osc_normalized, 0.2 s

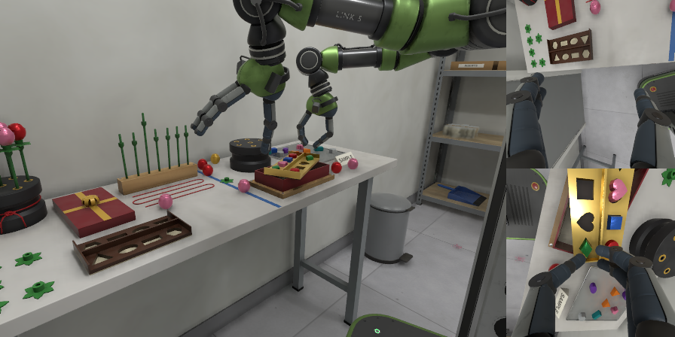R 405 -75 111, 21 8 -97, 95 20 22, 15, tips 0 -16 145, 12 16 146, -12 17 146. L 390 351 211, 38 23 -90, -41 -83 -38, 126, tips 0 75 145, 12 -74 147, -12 -74 147. Base. Camera 63 819 334, 50 -81 -31, -85 -52 -1

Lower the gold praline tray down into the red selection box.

[0.015, 0.025, 0.003, -0.069, -0.032, 0.383, 0.83, 0.000, -0.007, 0.012, 0.000, 0.003, 0.012, 0.000, -0.003, 0.008, -0.002, 0.000, 0.001, 0.000, 0.000, 0.000, -1.00, 0.000, 0.000, 0.000, 0.000, 0.000, 0.000, 0.000, 0.000, 0.000, 0.000, 0.000, 0.000]
